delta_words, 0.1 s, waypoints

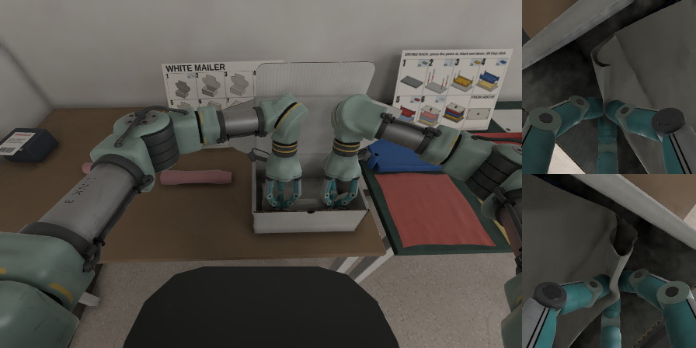R 200 530 347, -1 95 -31, 2 -31 -95, 5, tips 0 -5 145, 10 8 147, -10 8 147. L 54 528 344, -1 95 -30, -3 30 95, 5, tips 0 5 145, 10 -8 147, -11 -8 147. Base. Head 0 50. Camera 625, 0 77 64, 100 0 0

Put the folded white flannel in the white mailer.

R down 5 away 21 tipaway 5 close 5t500504498i500498499m500498499 L down 7 away 21 tipaway 4 close 5t500496498i500502499m501502499 B500500500 E498500
